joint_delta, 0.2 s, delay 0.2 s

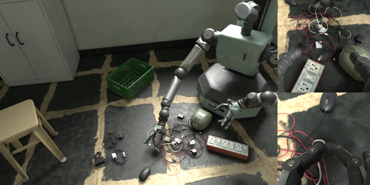R joints 44 17 -47 42 -16 -10 127, 815 -170 72, 76 28 -58, 39 -92 6, 0, tips 0 -6 146, 23 82 144, 0 7 148, -23 78 145. L joints 20 44 -17 134 -72 -28 171, 486 102 307, 50 -58 -64, -77 -64 -1, 84, tips 0 55 145, 23 -102 129, 0 -47 147, -23 -102 129. Torso joints 68. Camera 1421 383 1405, -48 -54 -69, -68 73 -9

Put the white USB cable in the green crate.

R504504500494485512498500t500511495i500500500m500484493r500500500 L500500500500500500500470t500487500i500501501m500519500r500501501
